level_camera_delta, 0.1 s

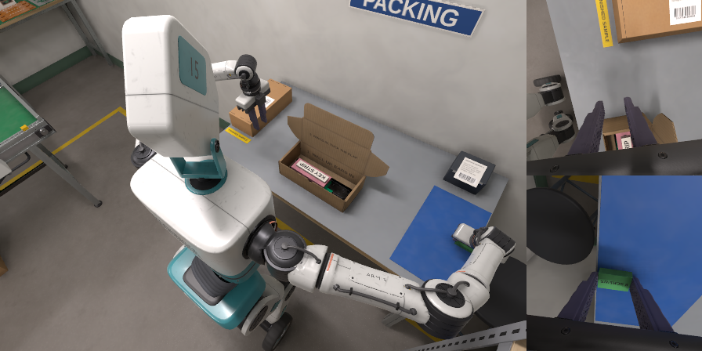R 580 956 357, 29 90 33, -75 0 66, 54. L -92 777 809, 6 100 7, 66 -9 75, 34. Base. Camera 976, -8 81 58, 99 10 0

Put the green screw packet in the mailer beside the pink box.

R500485500500500500498 B500500500
